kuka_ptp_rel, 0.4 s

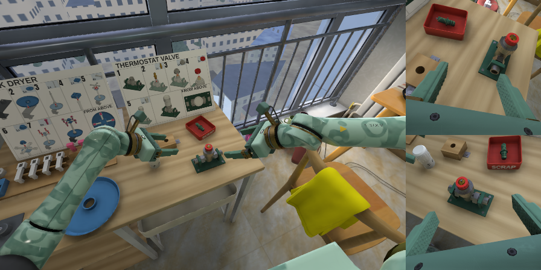R joints 77 76 -96 128 -145 34 24, 461 -236 161, 57 46 -68, 63 -78 1, 105. L joints 43 15 -40 89 79 -72 168, 547 -22 131, 28 -73 -62, -93 -36 -1, 70. Torso joints 319. Camera 149 -24 594, 64 -20 -74, -29 -96 0

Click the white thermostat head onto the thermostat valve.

R: PTP_REL {A1 0.00, A2 0.03, A3 -0.02, A4 -0.03, A5 0.07, A6 -0.08, A7 -0.04}
L: PTP_REL {A1 -5.04, A2 5.91, A3 4.51, A4 -0.88, A5 0.93, A6 5.50, A7 -5.92}
